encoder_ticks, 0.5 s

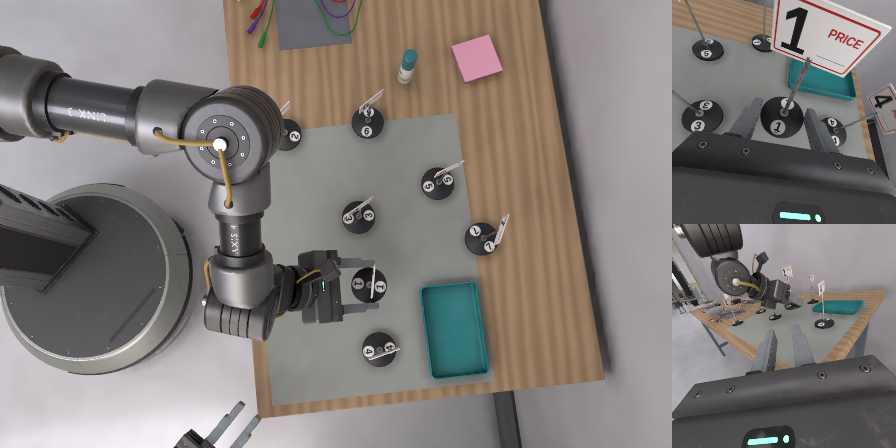R joints 67 7 -99 57 12 39 -107, 611 149 104, 0 100 0, 100 0 0, 22. L joints 97 33 -125 98 -79 -50 26, 634 430 75, 59 56 -58, 69 -73 0, 59. Torso joints 733. Camera 623 359 1037, -10 12 -99, 78 63 0
2806,2127,920,2697,2183,2496,833,22,3149,2429,628,3158,1146,1478,2342,59,733

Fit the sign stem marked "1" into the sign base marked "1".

2804,2125,920,2692,2185,2500,832,22,3123,2378,594,2902,1123,1626,2397,49,736
